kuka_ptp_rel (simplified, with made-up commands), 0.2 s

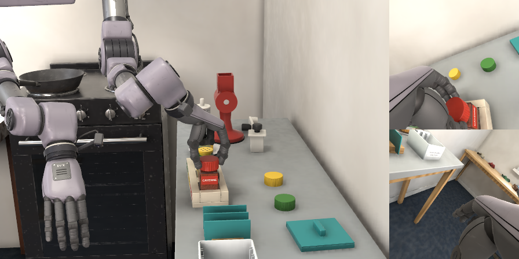R joints 33 -19 45 152 44 -161, 621 42 861, 0 0 -100, 100 0 0, 96, tips 15 -12 123, 26 105 124, 5 106 125, -16 106 122, -40 102 103. L joints 32 -4 57 -39 -100 105, 544 340 937, 0 0 -100, 27 -96 0, 39, tips 15 -21 124, 23 -74 126, 5 -76 125, -11 -40 66, -27 -38 59. Torso joints 663. Base. Camera 1597 6 1352, -92 26 -30, 28 96 -2

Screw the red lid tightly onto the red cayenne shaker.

L: PTP_REL {A1 -3.60, A2 -0.28, A3 4.93, A4 -1.66, A5 4.24, A6 -7.86}
L: GRIP(21.9)
L: SET_thumb({thumb_x 2.1, thumb_y -21.5, thumb_z -8.1})
L: SET_index({index_x -0.1, index_y 10.2, index_z -3.8})
L: SET_middle({middle_x 0.0, middle_y 9.6, middle_z -3.3})
L: SET_ring({ring_x 0.0, ring_y 0.0, ring_z -1.0})
L: SET_little({little_x 0.0, little_y 0.0, little_z -2.0})
